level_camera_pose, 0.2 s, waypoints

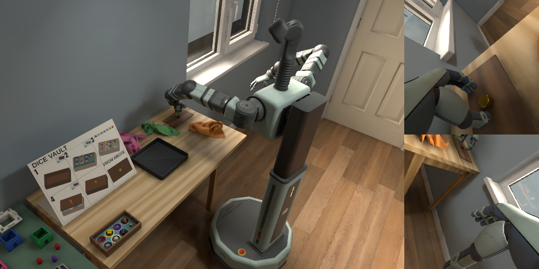R 457 1077 1873, -2 100 -1, -100 -2 8, 81, tips 13 -10 103, 18 89 104, 3 90 105, -11 90 102. L -60 1150 1662, -1 100 0, -30 -1 -96, 44, tips 12 -11 104, 20 -68 105, 5 -68 105, -8 -33 55. Base. Camera 1194, 5 62 79, 100 -8 0
R614769718498600499400498508081t500500500i500500500m500500500r500500500 L485788666499600500470499404044t500500500i500500500m500500500r500500500 B500500500

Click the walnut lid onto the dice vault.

L485788665499600500470500404044
